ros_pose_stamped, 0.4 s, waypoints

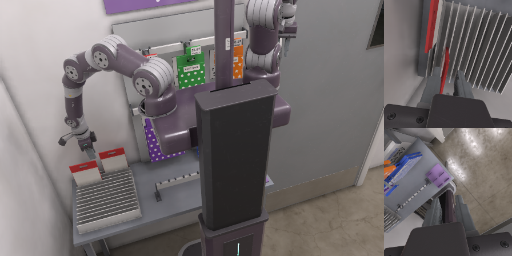R 245 -373 616, 0 -1 -100, -50 -87 1, 26. L 355 478 242, 9 -8 -99, -100 -1 -9, 26. Base. Camera -817 309 1184, 77 -20 -61, -30 -95 -6
right_pose: {position: {x: 0.2449, y: -0.3729, z: 0.6164}, orientation: {x: 0.966, y: -0.258, z: 0.002, w: 0.003}}
right_gripper: {position: 0.0255}
left_pose: {position: {x: 0.3549, y: 0.4783, z: 0.2425}, orientation: {x: -0.710, y: 0.702, z: -0.058, w: 0.003}}
left_gripper: {position: 0.0256}
base: {forward: 0.0000, left: 0.0000, turn_left: 0.000}

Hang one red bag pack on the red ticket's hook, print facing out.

right_pose: {position: {x: 0.2446, y: -0.3737, z: 0.6161}, orientation: {x: 0.966, y: -0.258, z: 0.002, w: 0.003}}
left_pose: {position: {x: 0.3604, y: 0.4803, z: 0.1934}, orientation: {x: -0.700, y: 0.712, z: -0.058, w: 0.009}}
